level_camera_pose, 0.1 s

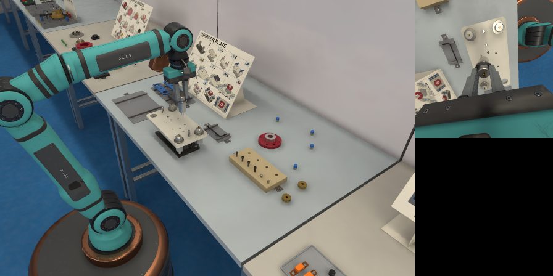R -101 625 1109, 1 100 -1, -82 0 -57, 23. Base. Camera 1700, 0 59 80, 100 1 0
R475656527501600499418500443023 B500500500

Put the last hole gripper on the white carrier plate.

R458657538500600500418500443014
